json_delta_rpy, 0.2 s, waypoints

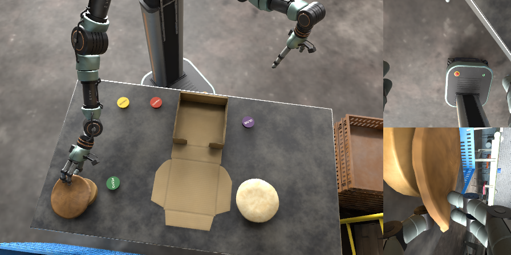R 354 -782 46, 38 -81 -44, 19 -40 90, 6, tips 0 -13 146, 12 8 147, -12 11 147. L 492 221 185, 0 0 -100, 0 -100 0, 126, tips 0 75 145, 12 -74 147, -12 -74 147. Base. Camera 806 -569 1172, -28 25 -93, 61 79 3

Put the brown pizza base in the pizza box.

{"right": {"position": {"x": -0.3, "y": 1.3, "z": 1.7}, "rotation": {"roll": -2.4, "pitch": -1.4, "yaw": 0.0}, "grip": 0.00, "thumb": {"thumb_x": 0.0, "thumb_y": 6.0, "thumb_z": 0.0}, "index": {"index_x": 0.0, "index_y": -7.0, "index_z": 0.0}, "middle": {"middle_x": 0.0, "middle_y": -5.0, "middle_z": 0.0}}, "left": {"position": {"x": 0.2, "y": -0.1, "z": 0.0}, "rotation": {"roll": -0.1, "pitch": 0.0, "yaw": 0.0}}}
